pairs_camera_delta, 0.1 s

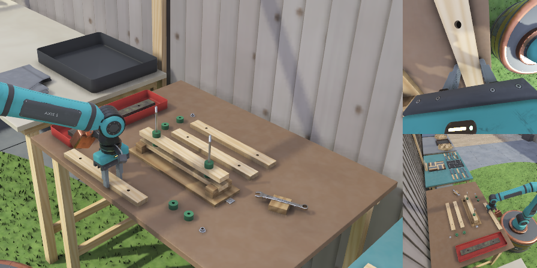R -293 153 1747, -3 86 51, -69 35 -64, 44. Camera 1052, 3 -86 -51

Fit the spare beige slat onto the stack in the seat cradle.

position x=+2 y=-17 z=-10 rotation rx=+0.0 ry=+0.1 rz=+0.1 grip=-8
